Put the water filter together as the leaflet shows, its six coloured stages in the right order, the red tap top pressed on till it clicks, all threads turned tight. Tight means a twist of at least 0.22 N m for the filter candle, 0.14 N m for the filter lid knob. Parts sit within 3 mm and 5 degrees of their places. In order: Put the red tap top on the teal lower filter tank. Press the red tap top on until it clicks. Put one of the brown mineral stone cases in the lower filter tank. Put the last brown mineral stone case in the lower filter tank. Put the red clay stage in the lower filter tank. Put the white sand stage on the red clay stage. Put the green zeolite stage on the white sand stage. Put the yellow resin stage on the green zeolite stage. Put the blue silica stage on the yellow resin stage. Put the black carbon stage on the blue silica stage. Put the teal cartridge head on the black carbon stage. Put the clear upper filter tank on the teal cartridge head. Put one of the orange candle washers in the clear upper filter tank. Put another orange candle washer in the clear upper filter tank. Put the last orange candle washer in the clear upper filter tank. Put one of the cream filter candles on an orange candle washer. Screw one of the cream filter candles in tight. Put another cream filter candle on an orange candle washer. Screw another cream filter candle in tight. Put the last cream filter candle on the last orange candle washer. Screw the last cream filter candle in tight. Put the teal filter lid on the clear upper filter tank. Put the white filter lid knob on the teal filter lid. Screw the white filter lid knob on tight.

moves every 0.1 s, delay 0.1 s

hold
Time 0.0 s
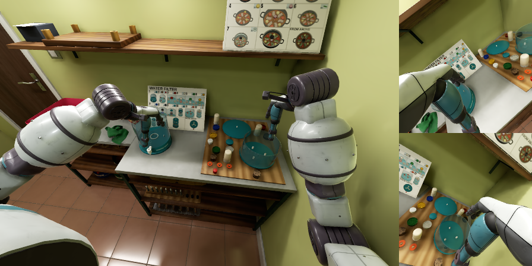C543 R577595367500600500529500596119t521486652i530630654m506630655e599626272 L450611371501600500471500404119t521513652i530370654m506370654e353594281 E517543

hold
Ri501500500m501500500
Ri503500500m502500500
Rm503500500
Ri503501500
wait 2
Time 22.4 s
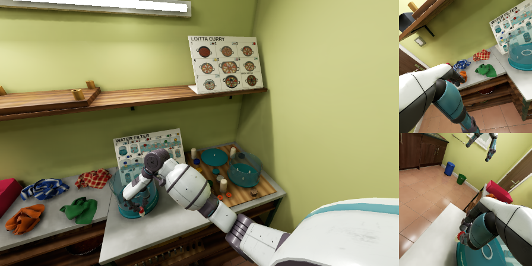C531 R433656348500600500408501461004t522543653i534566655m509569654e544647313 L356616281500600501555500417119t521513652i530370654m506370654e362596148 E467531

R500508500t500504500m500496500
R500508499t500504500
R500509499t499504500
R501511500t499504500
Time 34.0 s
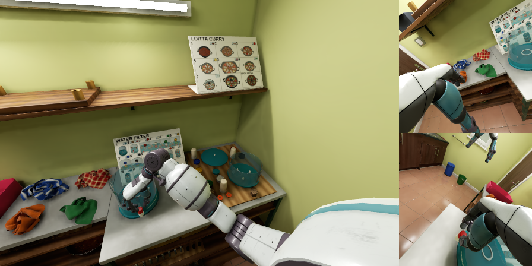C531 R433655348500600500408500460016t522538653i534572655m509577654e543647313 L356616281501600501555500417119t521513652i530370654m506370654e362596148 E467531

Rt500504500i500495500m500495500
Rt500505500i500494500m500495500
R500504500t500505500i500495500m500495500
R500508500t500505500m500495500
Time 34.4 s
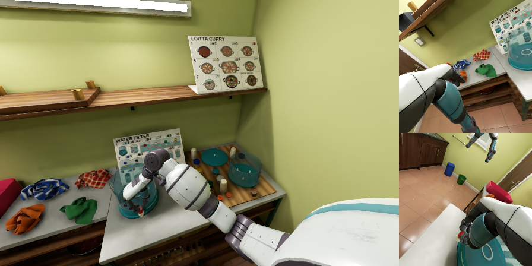C531 R433655348500600500408500460004t522544653i534566655m509571654e543647313 L356616281500600501555500417119t521513652i530370654m506370654e362596148 E467531

R500510500t500505500m500495500
R500509501t500505500m500495500
R500509500t500501500i500499500m500499500
R501512500t500508497i499495498m500497499
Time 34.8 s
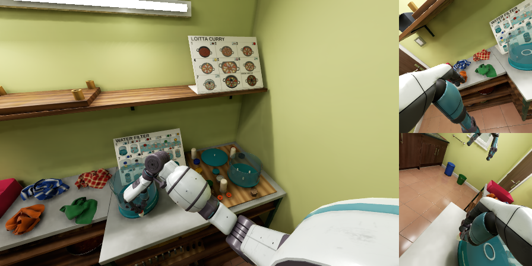C530 R432658348499600501408500460000t522549654i534565655m509565653e544648312 L356616281500600501555500417119t521513652i530370654m506370654e362596148 E467531

R501515501t502520493i498490496m499492497
R502517502t503530486i496486493m499488495
R503520502t504532485i496486493
R502522502
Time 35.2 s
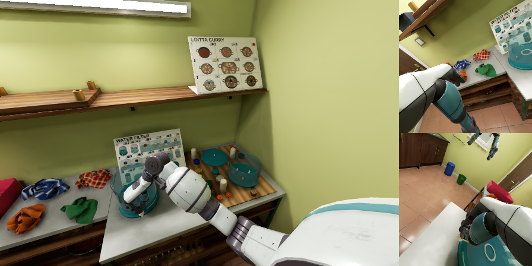C530 R431660349498600502408499460000t522553652i533563654m509560650e544648312 L355616281501600501555500417119t521513652i530370654m506370654e362597149 E467531

R501522502t504529486
hold
hold
hold
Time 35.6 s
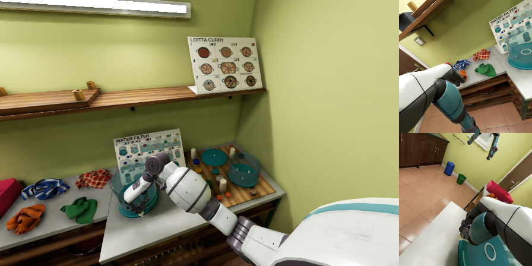C530 R432660349498600502408499460000t522554652i533563654m509560649e544648313 L355617281501600500555500417119t521513652i530370654m506370654e362597149 E467531

hold
R501516501
R501509501
R501503501
R501497501
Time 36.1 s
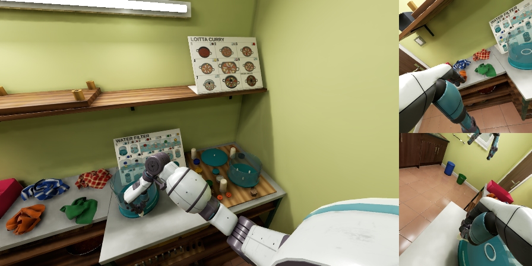C530 R432659348499600501408500460000t522554652i533563654m509560650e545648312 L356616280501600500555500417119t521513652i530370654m506370654e362596148 E467531

R501492500
R501489500
R501492500
hold
